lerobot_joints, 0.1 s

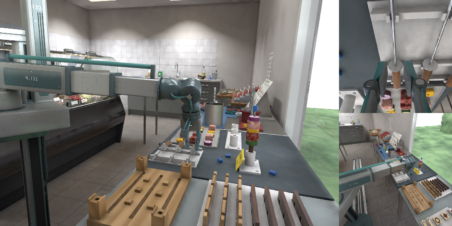R joints -38 87 130 129 20 -85 -83, 574 515 876, -17 30 -94, -87 -50 0, 24. Torso joints 632. Base. Camera 1110 -117 1167, -71 67 -20, 68 73 3
{"j1.pos": -38.4, "j2.pos": 87.4, "j3.pos": 130.0, "j4.pos": 129.2, "j5.pos": 19.9, "j6.pos": -84.6, "j7.pos": -83.1, "grip.pos": 25, "t1.pos": 631.9, "forward.pos": 0.0, "left.pos": 0.0, "turn_left.pos": 0.0}

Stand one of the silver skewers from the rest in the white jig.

{"j1.pos": -38.4, "j2.pos": 85.7, "j3.pos": 130.8, "j4.pos": 129.9, "j5.pos": 20.0, "j6.pos": -82.9, "j7.pos": -83.7, "grip.pos": 25, "t1.pos": 632.0, "forward.pos": 0.0, "left.pos": 0.0, "turn_left.pos": 0.0}
